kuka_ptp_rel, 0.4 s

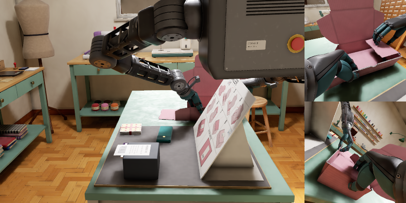R joints 28 43 -48 92 99 -40 -67, 526 -112 898, 20 34 -92, 25 89 38, 48, tips 15 15 124, 21 79 126, 4 78 125, -12 79 122. L joints 62 49 -101 107 31 -30 87, 469 70 874, -14 -45 -88, -98 20 5, 0, tips 15 -42 124, 21 -54 125, 4 -56 125, -12 -58 121. Torso joints 440. Base. Camera -870 338 1362, 95 -3 -31, -4 -100 -3

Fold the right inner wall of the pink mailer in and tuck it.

R: PTP_REL {A1 0.07, A2 -0.09, A3 0.00, A4 -0.10, A5 0.00, A6 -0.03, A7 -0.02}
R: GRIP(48.1)
R: SET_index({index_x 0.0, index_y -0.9, index_z -0.2})
R: SET_middle({middle_x -1.0, middle_y 0.5, middle_z 0.5})
L: PTP_REL {A1 -4.87, A2 0.37, A3 4.36, A4 4.21, A5 -6.97, A6 -8.07, A7 8.47}
L: SET_ring({ring_x -0.2, ring_y -0.1, ring_z 1.0})
